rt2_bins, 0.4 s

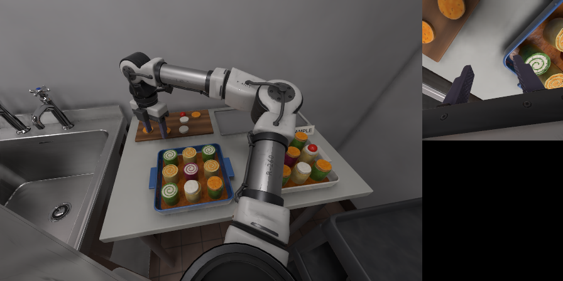R 583 378 110, -1 0 -100, -8 -100 0, 61. Base. Head 22 45. Camera 245 31 509, 66 26 -71, 37 -93 0

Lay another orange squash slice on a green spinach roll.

0 167 191 117 127 128 152 114 128 128 128 128 128
